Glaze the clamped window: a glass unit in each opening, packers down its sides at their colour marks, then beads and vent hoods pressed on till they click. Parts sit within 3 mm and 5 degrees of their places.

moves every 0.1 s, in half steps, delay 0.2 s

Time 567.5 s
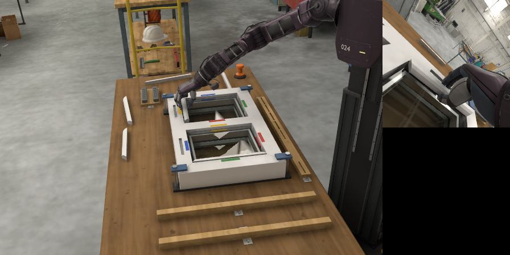C531 R481684591481598504402482488014t512524604i519550605m506550605r492535547l482535543e557637643

R503504497487500499500
R503504497487500499500
R498504496490498499500
R496502496496496499500
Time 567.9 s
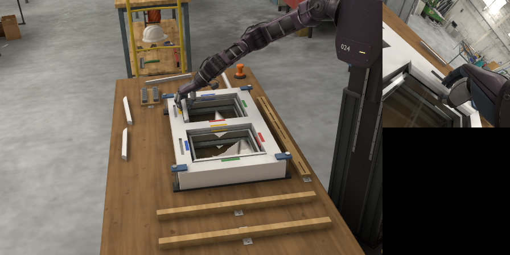C531 R481685591481598497402481489014t512524604i520550605m506550605r491536547l482535543e558637644

R494500495499496499500
R494500495
hold
Rt504512497
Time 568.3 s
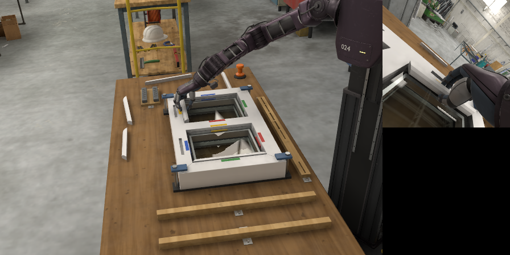C531 R480685591482598495402482488014t512523604i520550604m506549605r491536547l482535543e558636644

R498500496499500501500
hold
hold
R500500497500500500500
hold
